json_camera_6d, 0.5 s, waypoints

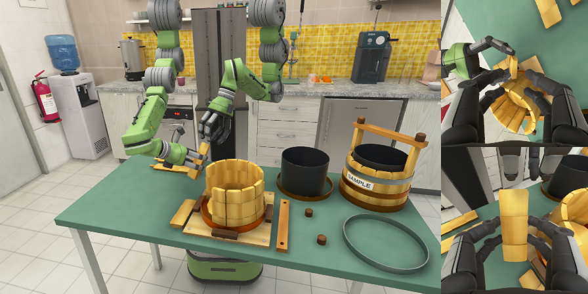R -82 47 911, 64 24 73, 68 27 -69, 38, tips 18 -27 146, 18 27 146, -18 27 146, -18 -27 146. L -33 -33 903, -33 94 9, 67 16 73, 34, tips 19 25 147, 18 -25 147, -18 -25 147, -18 25 147. Base. Camera 1370, -4 -90 -43
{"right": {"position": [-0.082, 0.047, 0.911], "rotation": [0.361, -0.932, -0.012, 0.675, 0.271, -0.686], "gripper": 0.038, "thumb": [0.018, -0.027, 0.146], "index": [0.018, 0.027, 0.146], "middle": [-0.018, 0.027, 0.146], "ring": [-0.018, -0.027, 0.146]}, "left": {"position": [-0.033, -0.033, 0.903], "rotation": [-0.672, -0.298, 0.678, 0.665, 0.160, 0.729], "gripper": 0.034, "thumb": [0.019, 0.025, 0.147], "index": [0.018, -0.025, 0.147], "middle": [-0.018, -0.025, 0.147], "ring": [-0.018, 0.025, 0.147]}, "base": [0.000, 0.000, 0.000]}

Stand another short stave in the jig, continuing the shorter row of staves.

{"right": {"position": [-0.072, 0.042, 0.913], "rotation": [0.348, -0.934, -0.075, 0.658, 0.301, -0.691], "gripper": 0.024, "thumb": [0.018, -0.020, 0.144], "index": [0.018, 0.016, 0.143], "middle": [-0.018, 0.015, 0.143], "ring": [-0.018, -0.014, 0.143]}, "left": {"position": [-0.034, -0.038, 0.913], "rotation": [-0.661, -0.300, 0.688, 0.667, 0.186, 0.722], "gripper": 0.034, "thumb": [0.019, 0.025, 0.147], "index": [0.018, -0.025, 0.147], "middle": [-0.018, -0.025, 0.146], "ring": [-0.018, 0.026, 0.147]}, "base": [0.000, 0.000, 0.000]}
